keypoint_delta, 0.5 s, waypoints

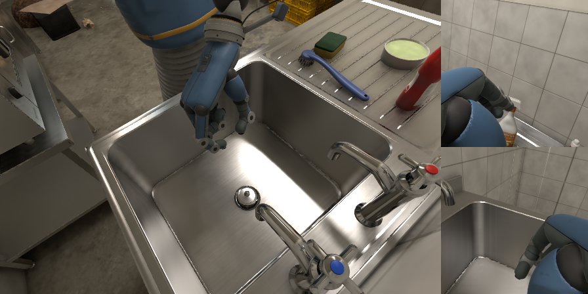R -23 443 326, 25 93 -28, -75 0 -66, 20, tips 30 43 176, 31 107 179, 11 70 119, -18 65 106. L 322 68 790, 6 68 -73, -98 17 7, 154, tips 26 17 196, 37 -167 198, 7 -168 200, -22 -169 194. Camera 743, -9 82 56, 99 11 0

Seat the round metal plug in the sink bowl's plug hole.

R493439509501502506494502500t500499500i500500500m500500500r500500500 L500500500500500500500499500t500500500
